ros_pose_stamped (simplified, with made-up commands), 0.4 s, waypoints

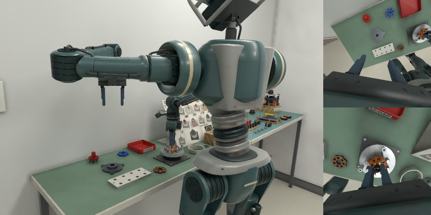R 367 14 90, 0 0 -100, 73 -69 0, 20. L 341 331 323, 0 0 -100, -33 -94 0, 64. Base. Camera -599 629 503, 85 -48 -20, -49 -87 2
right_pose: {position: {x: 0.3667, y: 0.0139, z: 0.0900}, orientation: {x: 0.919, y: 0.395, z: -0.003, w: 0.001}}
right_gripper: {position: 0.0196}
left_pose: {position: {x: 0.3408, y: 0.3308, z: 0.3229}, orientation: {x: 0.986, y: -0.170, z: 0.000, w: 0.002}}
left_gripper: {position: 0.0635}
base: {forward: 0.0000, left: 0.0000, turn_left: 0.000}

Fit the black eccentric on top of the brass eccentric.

right_pose: {position: {x: 0.3667, y: 0.0139, z: 0.0680}, orientation: {x: 0.921, y: 0.391, z: -0.002, w: 0.001}}
right_gripper: {position: 0.0000}
left_pose: {position: {x: 0.3406, y: 0.3314, z: 0.3237}, orientation: {x: 0.986, y: -0.165, z: 0.000, w: 0.000}}
base: {forward: 0.0000, left: -0.0001, turn_left: 0.000}
